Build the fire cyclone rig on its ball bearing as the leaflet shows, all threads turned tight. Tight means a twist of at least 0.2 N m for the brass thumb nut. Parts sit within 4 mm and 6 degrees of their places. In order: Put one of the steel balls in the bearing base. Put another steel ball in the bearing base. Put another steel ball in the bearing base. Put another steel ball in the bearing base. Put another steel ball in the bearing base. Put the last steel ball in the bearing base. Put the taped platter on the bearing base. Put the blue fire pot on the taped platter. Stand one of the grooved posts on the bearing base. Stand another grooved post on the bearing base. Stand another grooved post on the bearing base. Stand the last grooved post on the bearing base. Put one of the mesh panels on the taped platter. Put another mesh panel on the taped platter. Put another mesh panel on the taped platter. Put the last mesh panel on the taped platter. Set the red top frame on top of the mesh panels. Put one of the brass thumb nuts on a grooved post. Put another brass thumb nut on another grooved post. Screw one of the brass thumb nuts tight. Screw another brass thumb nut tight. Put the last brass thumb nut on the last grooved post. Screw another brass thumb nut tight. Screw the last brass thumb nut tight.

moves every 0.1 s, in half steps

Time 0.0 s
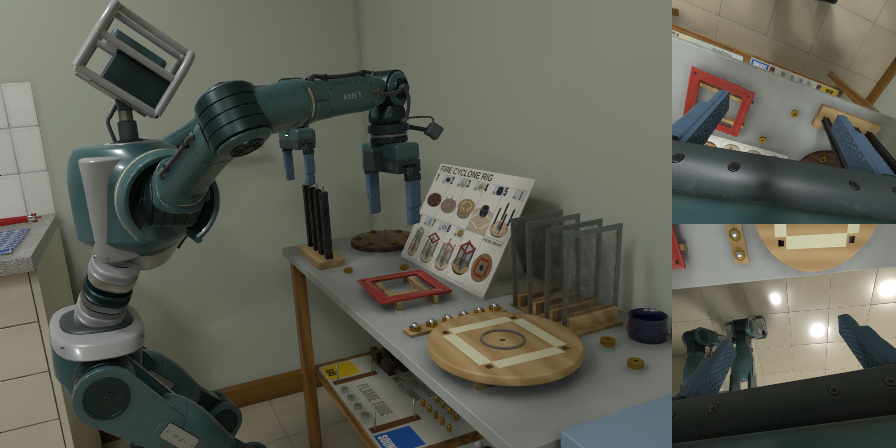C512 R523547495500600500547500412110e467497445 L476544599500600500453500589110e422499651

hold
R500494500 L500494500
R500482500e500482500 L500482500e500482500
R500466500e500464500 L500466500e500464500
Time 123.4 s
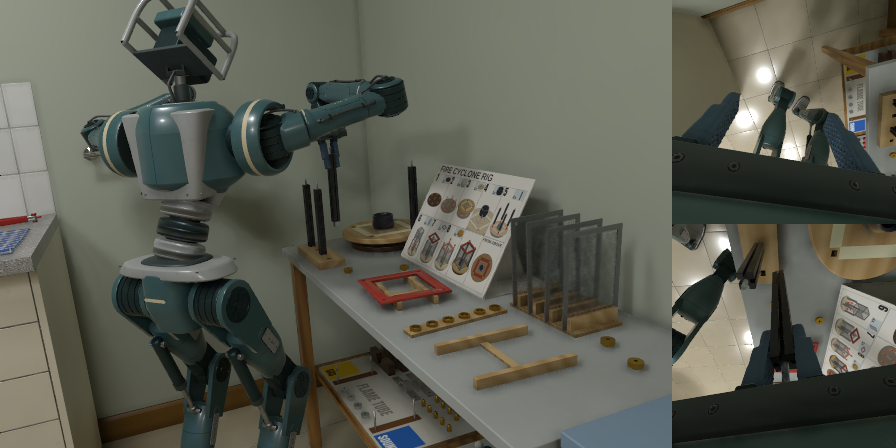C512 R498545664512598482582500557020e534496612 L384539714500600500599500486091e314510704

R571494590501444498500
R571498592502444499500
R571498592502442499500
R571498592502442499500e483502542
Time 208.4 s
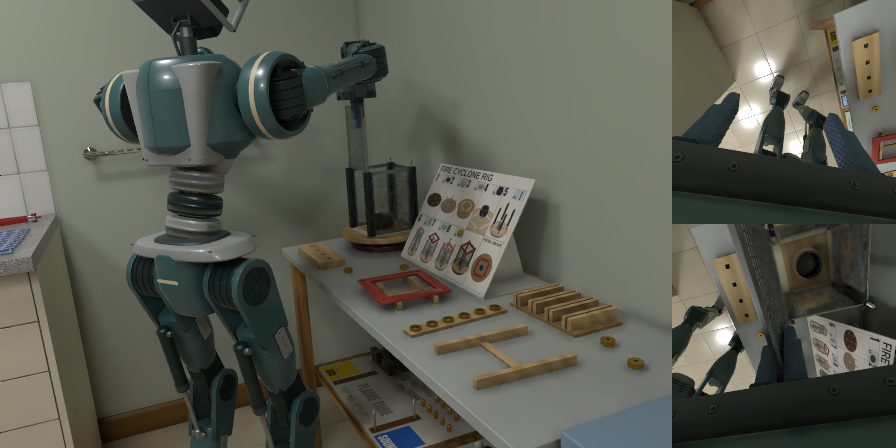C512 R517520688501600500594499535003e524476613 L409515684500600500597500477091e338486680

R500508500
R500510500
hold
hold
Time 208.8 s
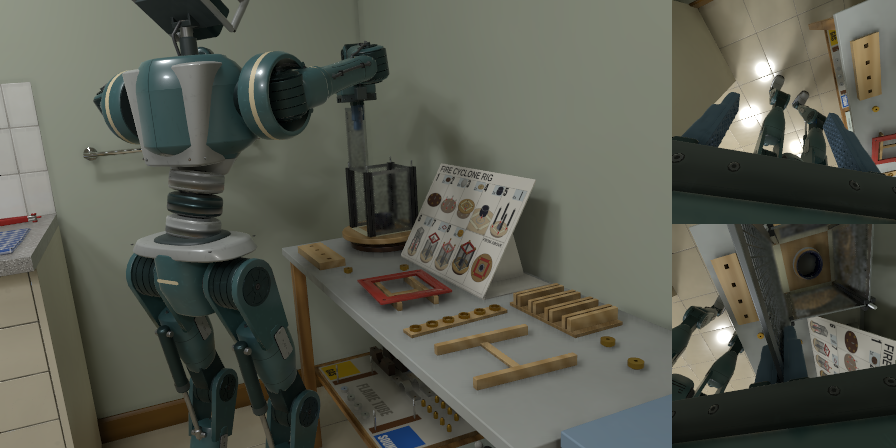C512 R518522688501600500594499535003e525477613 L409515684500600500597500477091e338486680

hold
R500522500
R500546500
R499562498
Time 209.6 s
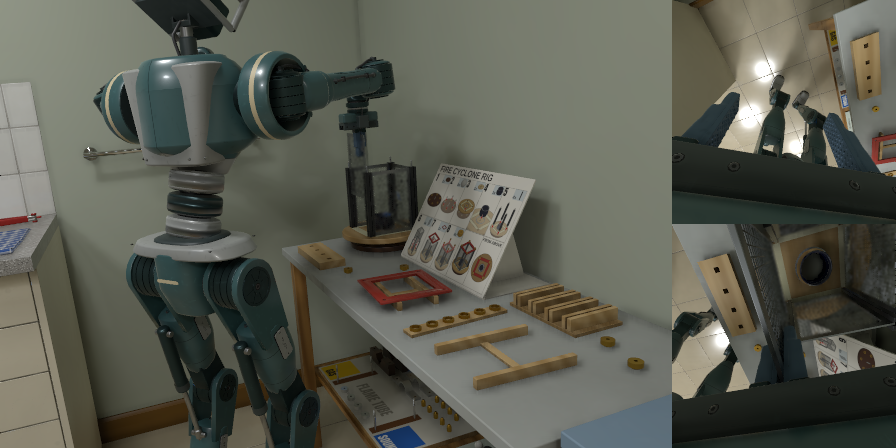C512 R517544687500600501594500535003e528486612 L409515684500600500597500477091e338486680

R500570500
R500570500
R500570500
R500566500
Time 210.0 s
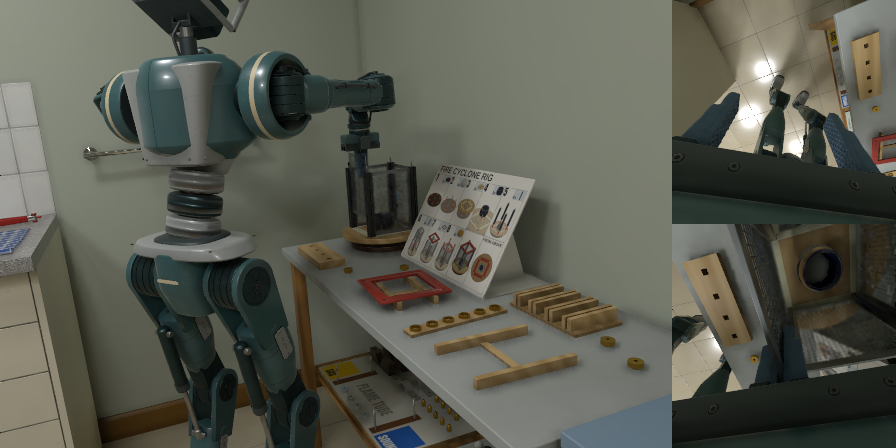C512 R517559687500600501594500535003e528494612 L409515684500600500597500477091e338486680

R500562500
R500546500
R500528500
R500518500
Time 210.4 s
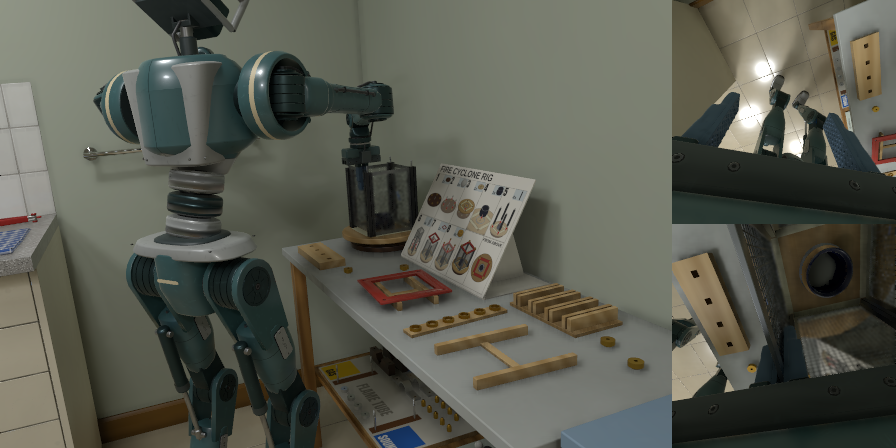C512 R517568687500600501594500535003e526500613 L409515684500600500597500477091e338486680

R500516500500500500513
hold
hold
hold
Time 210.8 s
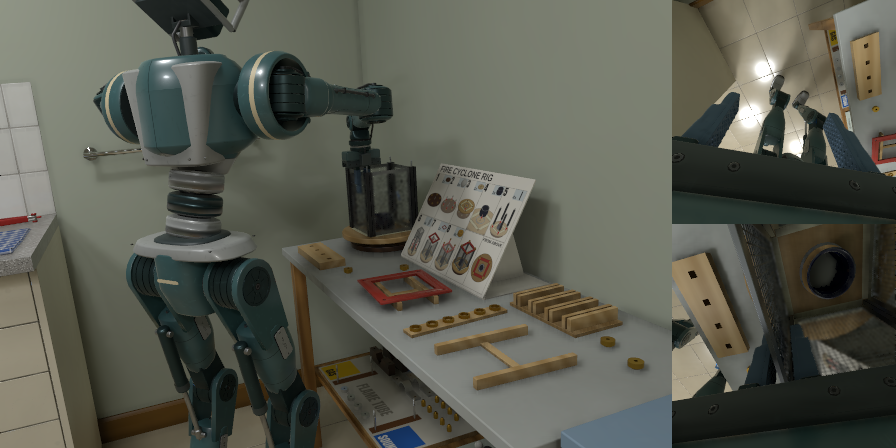C512 R517570687500600501594500535016e526501613 L409515684500600500597500477091e338486680

R500496500
R500474500e503480503
R500448500
R500418500
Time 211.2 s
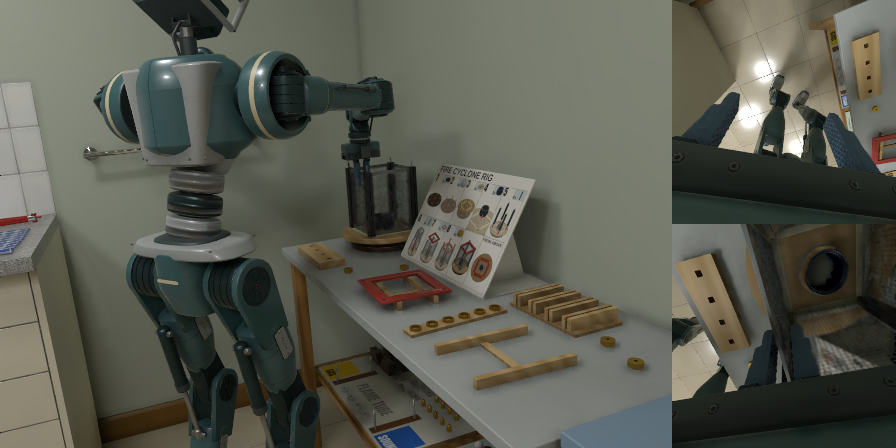C512 R517562687500600501594500535016e527497613 L408515684500600500597500477091e338486680

R499400498
R501392496
R499398490498502501503e506448492
R502428464498518501500e526454468
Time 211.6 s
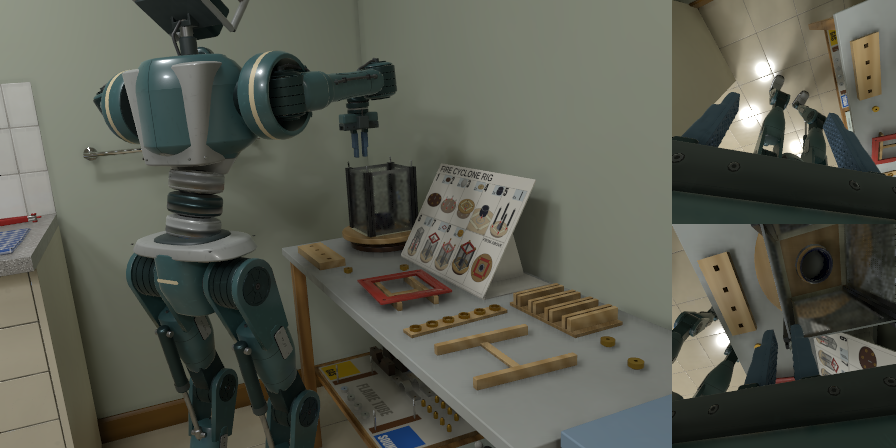C512 R517540686500600501594500533019e529487611 L409515684500600500597500477091e338486680

R505466434500536500507
R507508413500548500500
R507538405498552501503
R504552403498552501500
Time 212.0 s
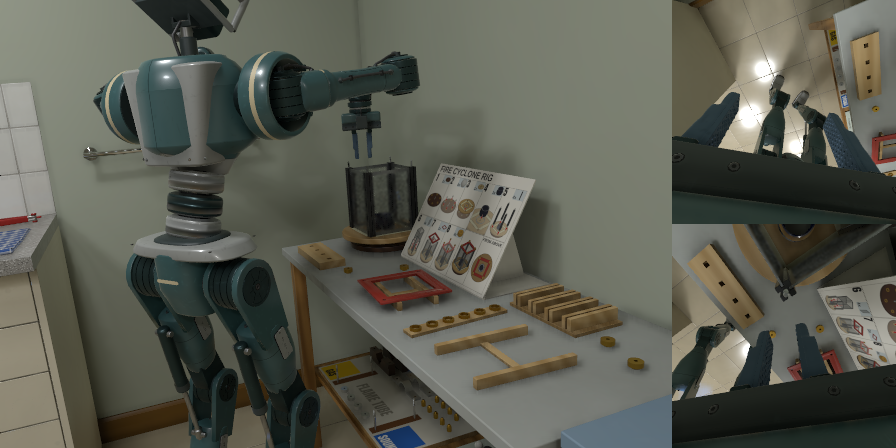C512 R519543667501600501600499498026e540485597 L409515684500600500597500477091e338486680

R505554405499552502504
R506554403499554502500
R506554403498552501503
R506552403498552501500e525514418
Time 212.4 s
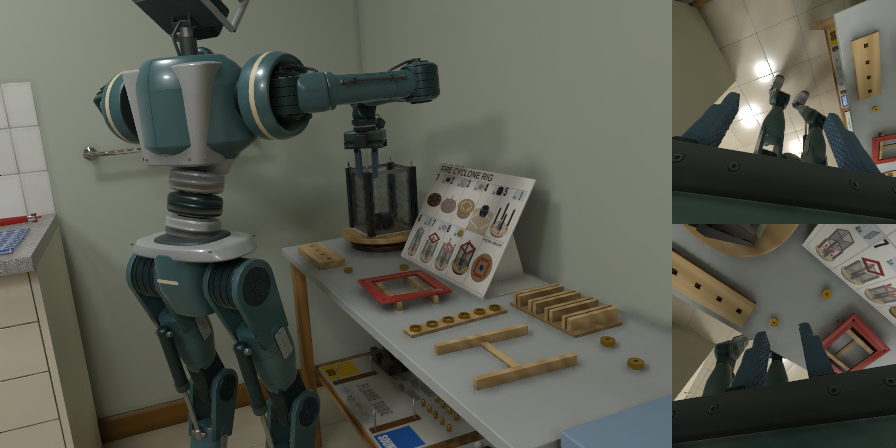C512 R520554646500600500592500460033e549490579 L409515684500600500597500477091e338486680

R504552403500552500504e521510417
R507552405500552500500
R507552405498552501503
R507550405498552501500
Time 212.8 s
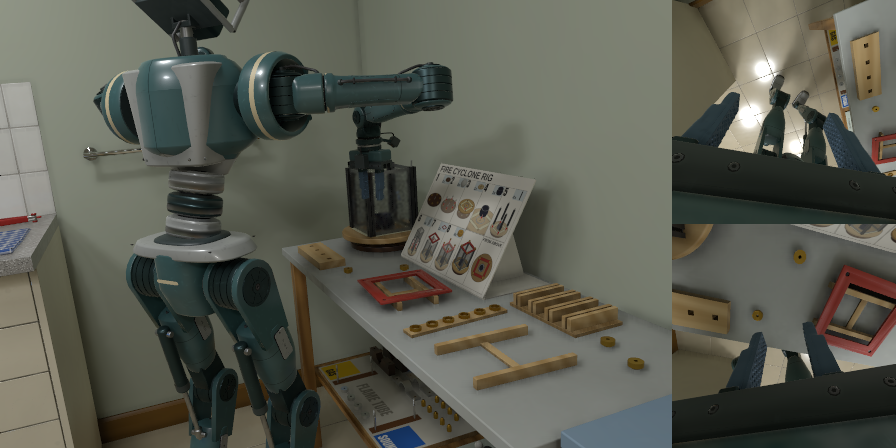C512 R522565625501600500569500428040e553493560 L409515684500600500597500477091e338487680

R505550405500552500504
R505554407500552500500
R506558411498552501500
R504570426499542502500
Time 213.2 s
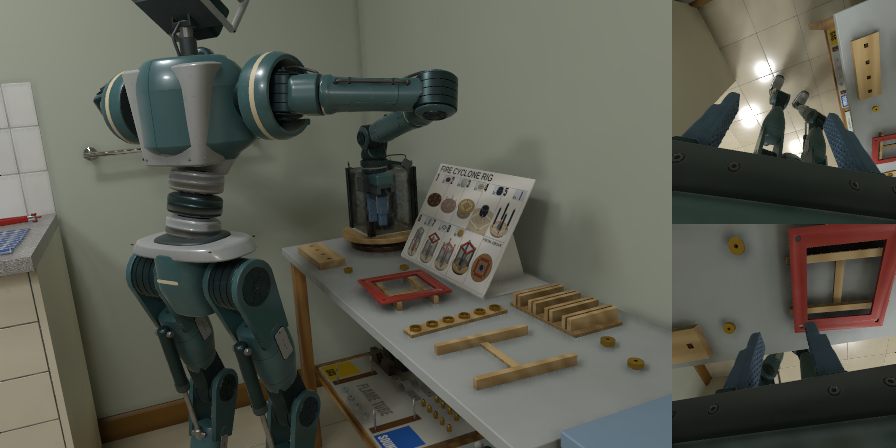C512 R523578605500600500536500407044e551497541 L409515684500600500597500477091e338487680

R503586445500530500500
R504598468500516500500
R503600487500506500503e502528531
R501582498
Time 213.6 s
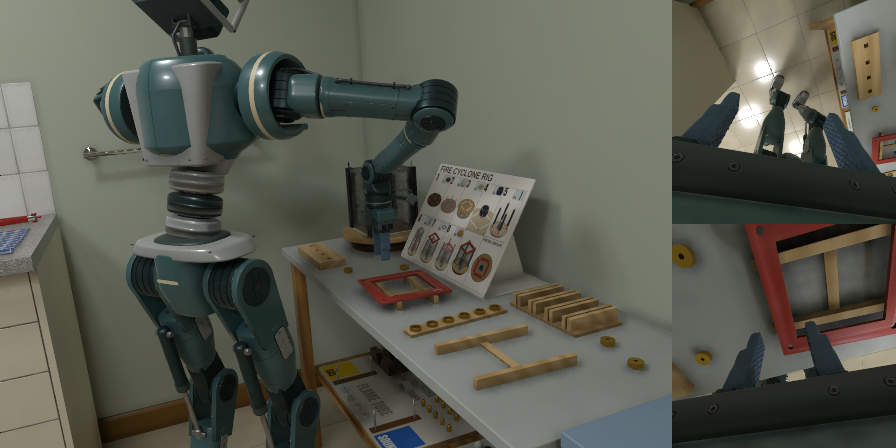C512 R523598599500600500526500404047e551502540 L409515684500600500597500477091e338487680

R501556502
R500530500
hold
R500500500
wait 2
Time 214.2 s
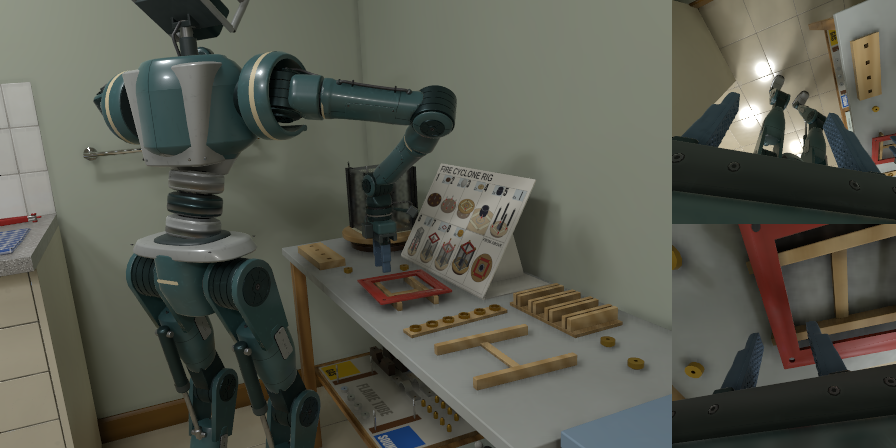C512 R523604599500600500527500404047e551505544 L409515684500600500597500477091e338487680

hold
R502514501
R505530503
R505538503500498500500
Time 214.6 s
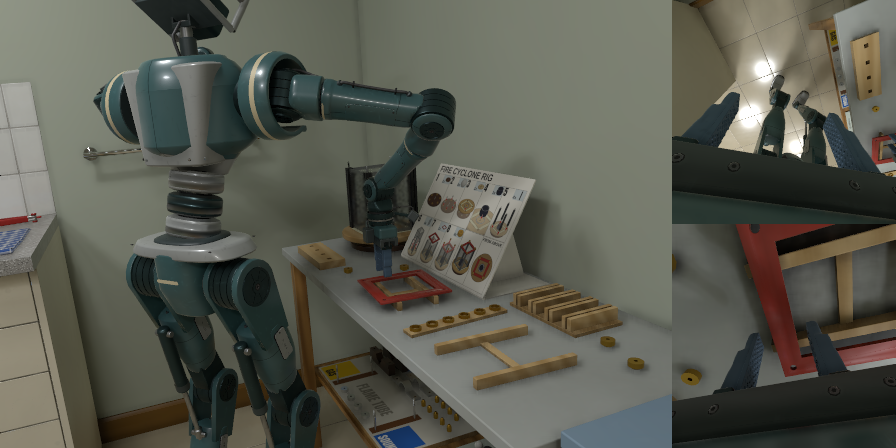C512 R524608599500600500527500404047e551506545 L409515684500600500597500477091e338487680

R503536503
R501532502
R500526500
R500516500
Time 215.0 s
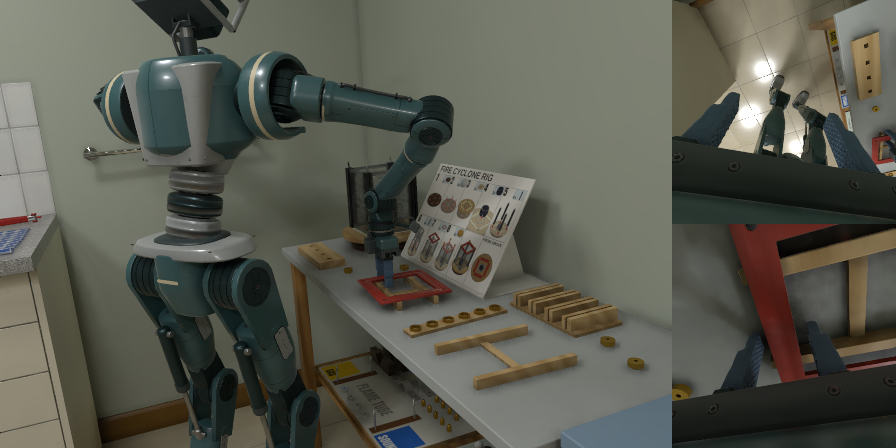C512 R524615599500600500528500404047e550510549 L409515684500600500597500477091e338487680

hold
hold
R500498500499500498460
R502500499499500498460
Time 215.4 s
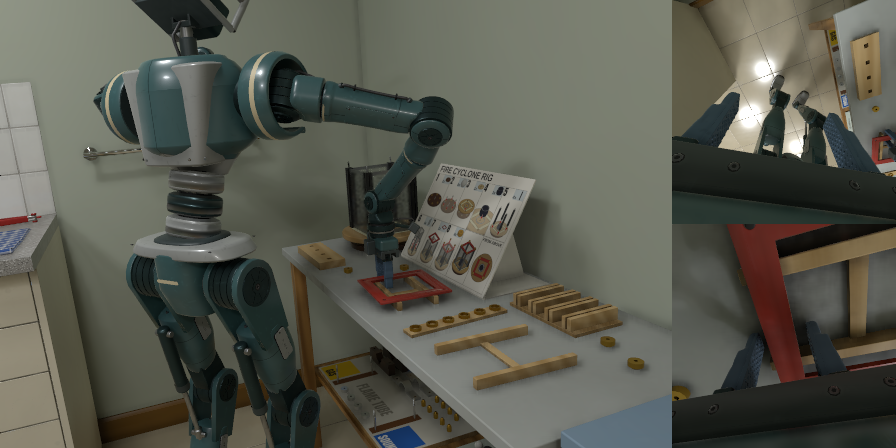C512 R524615599501600500528499404042e550510549 L409515684500600500597500477091e338487680

R500500500500500500460
R500500500500500500462
hold
hold
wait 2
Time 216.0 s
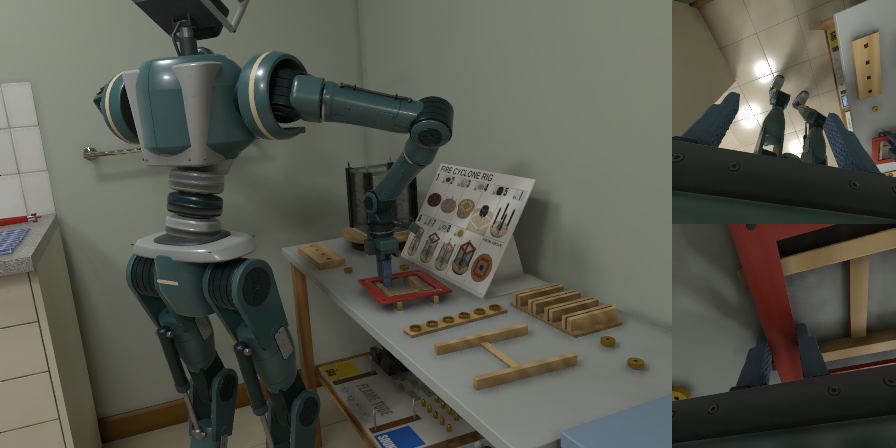C512 R524615599501600500527500404027e550510549 L409515684500600500597500477091e338487680

R500472500
R500442500
R500414500e505456465
R498396499498500501500e502452464
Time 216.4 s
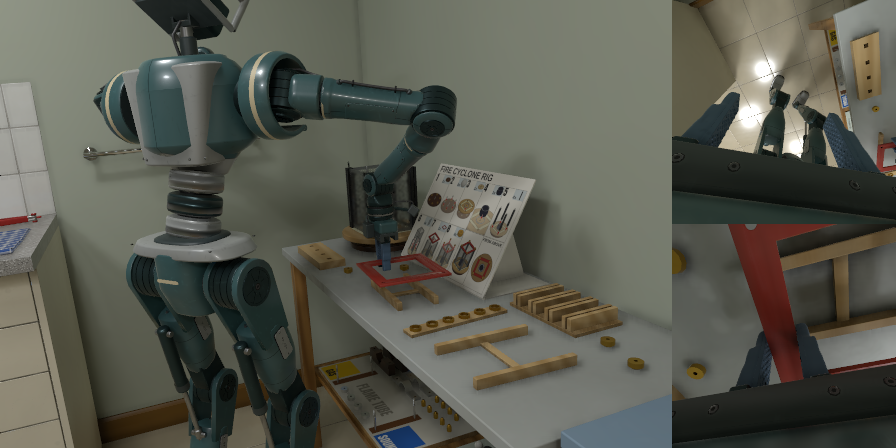C512 R524601599501600500527500404027e551505544 L409515684500600500597500477091e338486680

R498388501
R499388498
R499388498
R499390502
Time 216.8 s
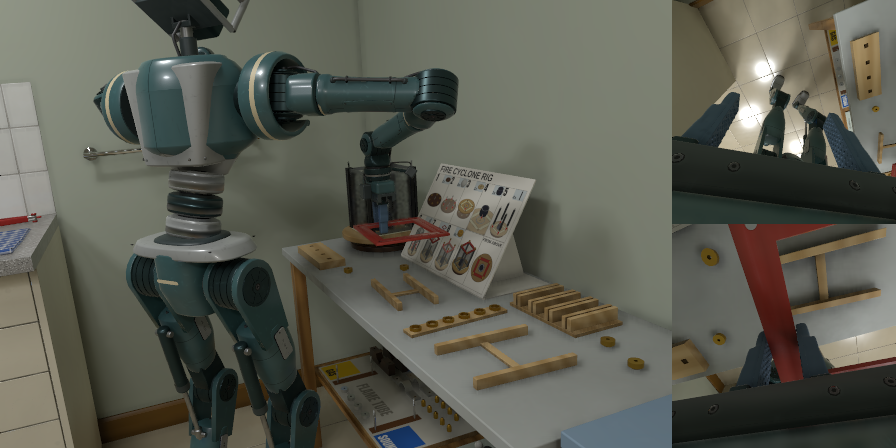C512 R524576599500600500527500404027e550496534 L409515684500600500597500477091e338487680

R500392515
R502398529500494500500
R502414551500474500500
R502434574500452500500e519480576
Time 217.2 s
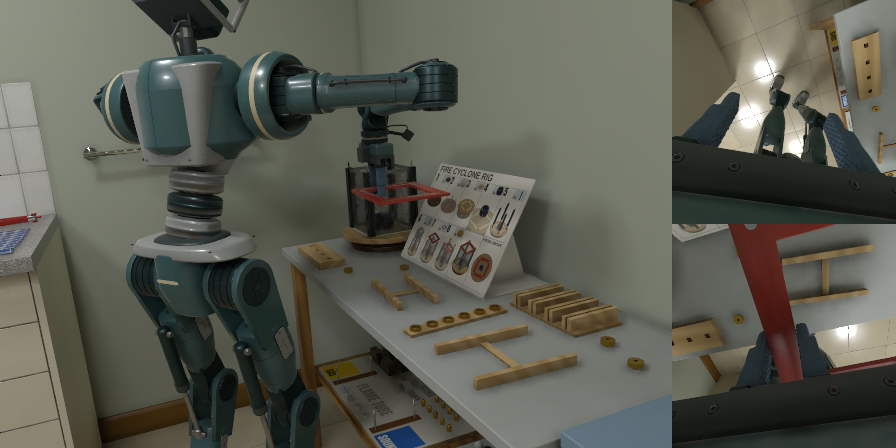C512 R524556608500600500540500408027e550492535 L409515684500600500597500477091e338487680

R503456593498440499500e517482597
R504470605499438498500e511482607
R504478611500438500500
R506478610500438500500
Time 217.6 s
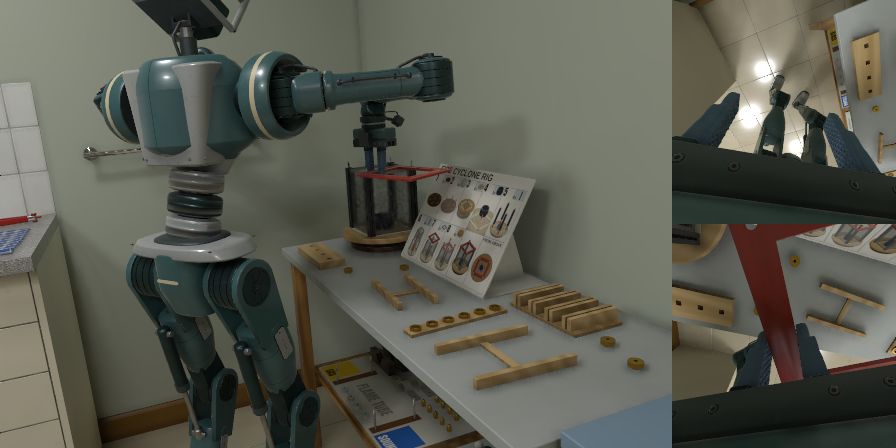C512 R525549631500600499577500437027e553489558 L409515684500600500597500477091e338487680

R503478609501438498500
R503480609501440498500
R506480610501440498500
R506480610502440499500
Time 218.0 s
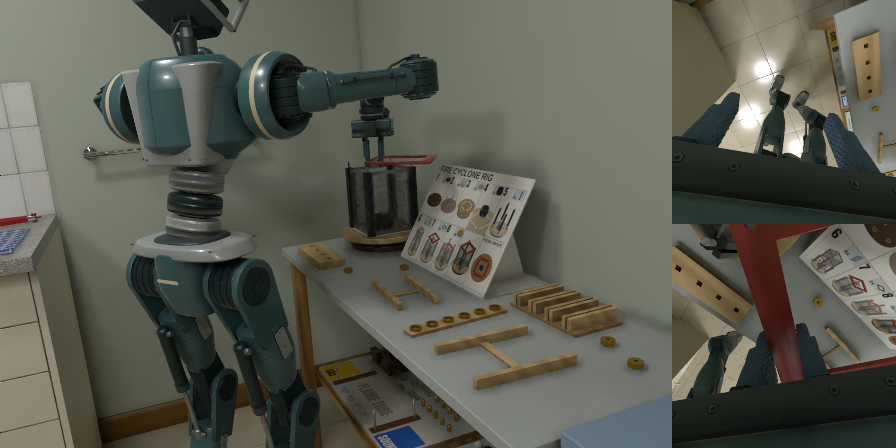C512 R526545655499600500598500479027e549488580 L409515684500600500597500477091e338486680

R506480610501440498500e459488592
R506480610501440498500e450490595
R505478609501440498500e439492596
R506486596501446498500e438494582
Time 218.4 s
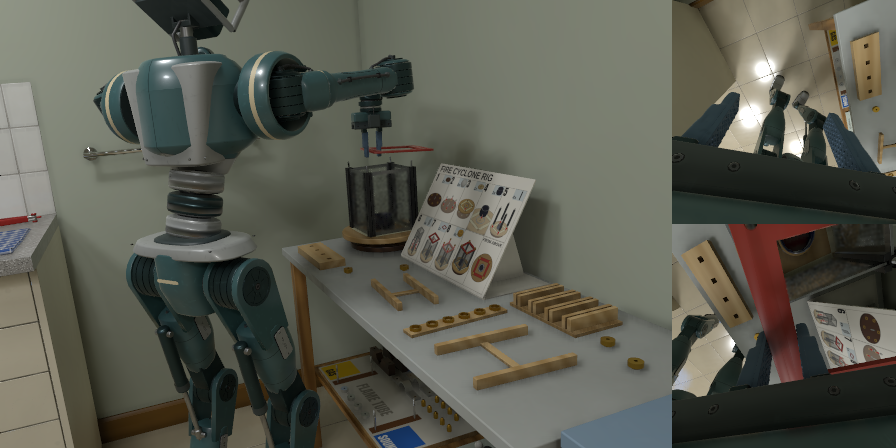C512 R526541678499600499597502524027e538486601 L409515684500600500597500477091e338486680

R506504565503466497500
R504522530503486497500
R505522509
hold
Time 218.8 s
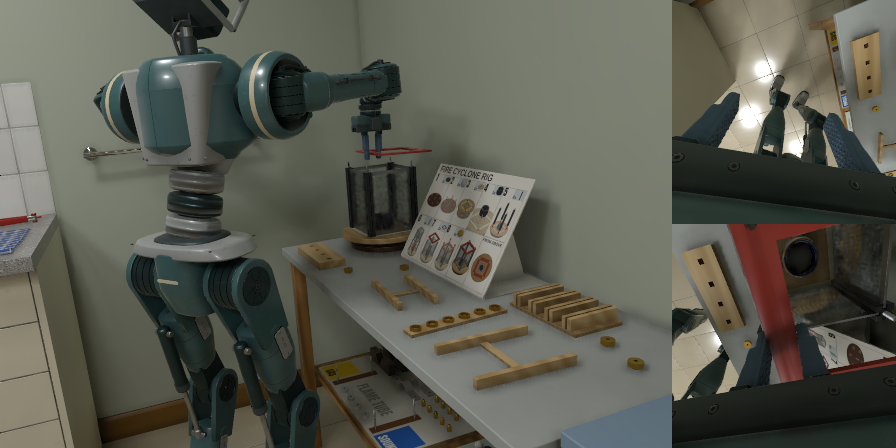C512 R527544684499600500594501535027e531488609 L409515684500600500597500477091e338486680

R502500499501500498500
hold
hold
R488502510501500498500
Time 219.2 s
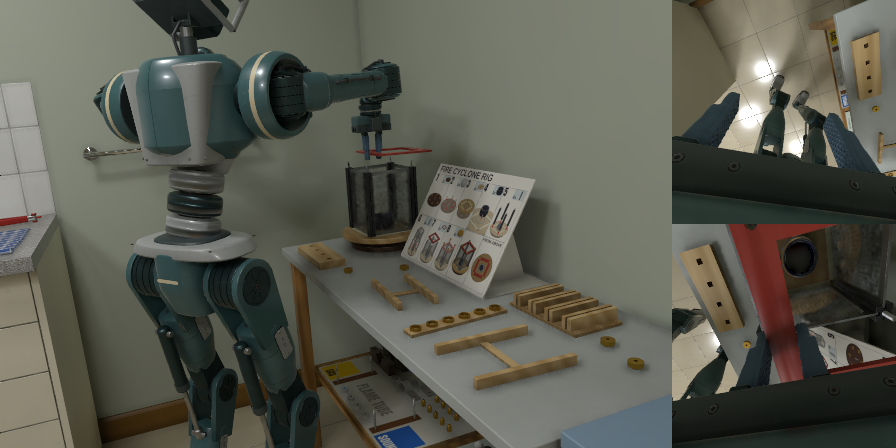C512 R527544684500600500594500535027e531488609 L409515684500600500597500477091e338486680

R476508517503500495500
R467510522
R467512522503500495500
R469512521503500495500
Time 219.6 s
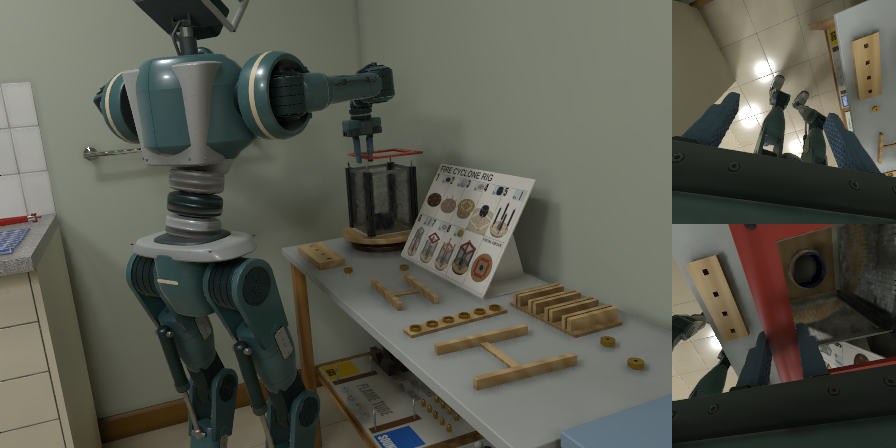C512 R519547689503600501594497535027e527489613 L409515684500600500597500477091e338486680

R472512518503500495500
R484514511
R495516504
R501510502
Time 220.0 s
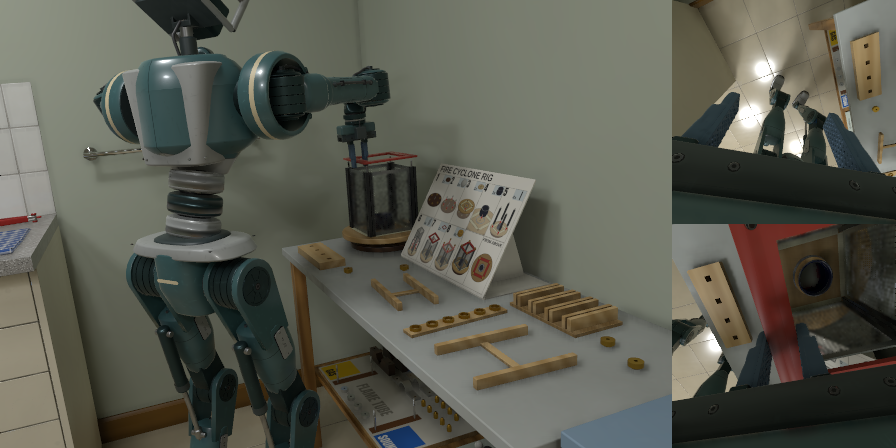C512 R516551691504600502594495535027e525491615 L409515684500600500597500477091e338486680

R500502500
hold
hold
R500500500
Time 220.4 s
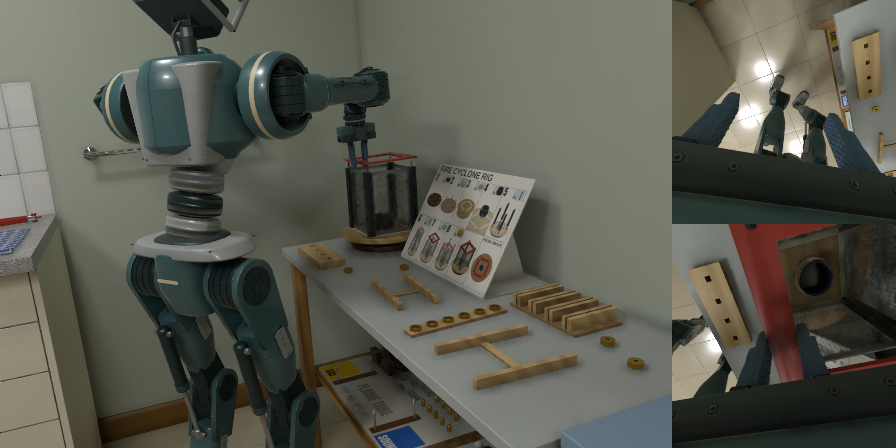C512 R516551691504600502594495535027e525491615 L409515684500600500597500477091e338486680

R500504500
R500506500500498500500
R500508500
R498508501
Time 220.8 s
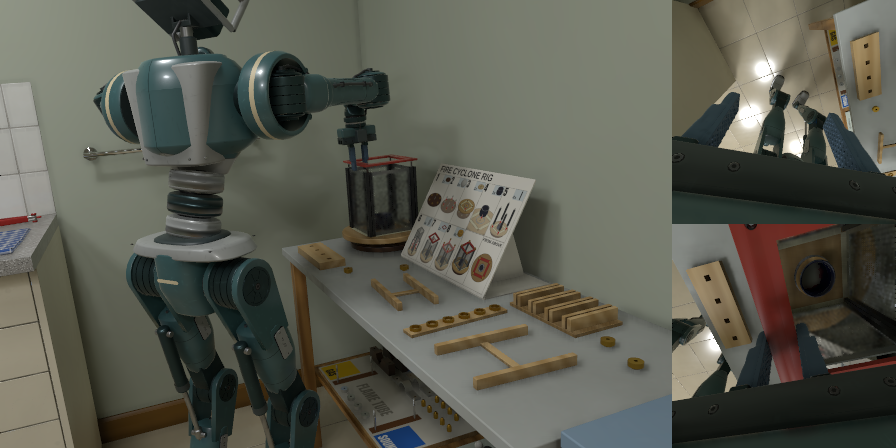C512 R516553691503600502593496536027e525492615 L409515684500600500597500477091e338486680

R498508501501500498500
R501508502
R502508501
R500508500
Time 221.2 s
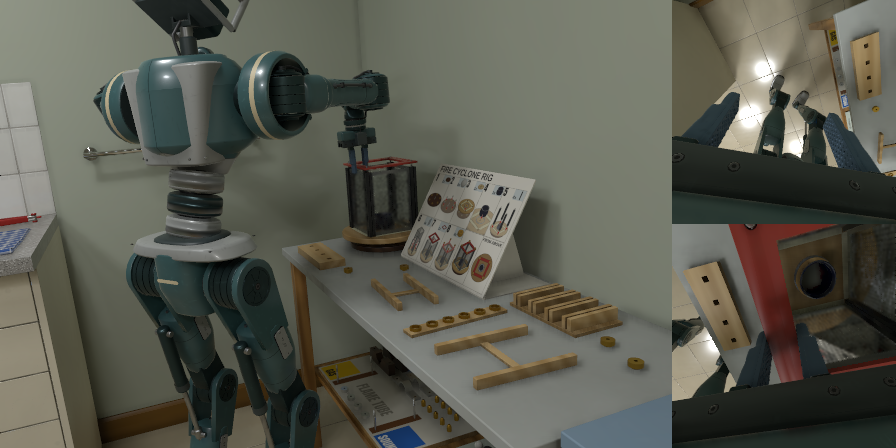C512 R516555691504600502593496535027e524493615 L409515684500600500597500477091e338486680

R500508500
R500508500
R500508500
R500508500
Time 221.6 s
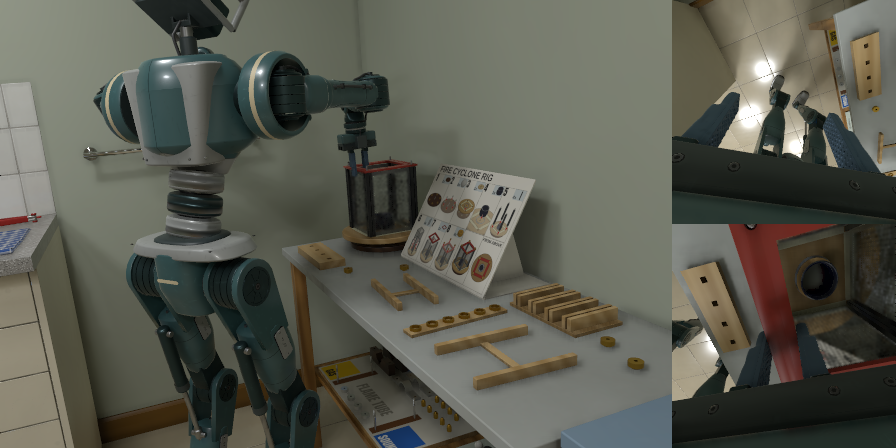C512 R516557691504600502593496535027e524494615 L409515684500600500597500477091e338486680

R500504500
R500498500
hold
hold
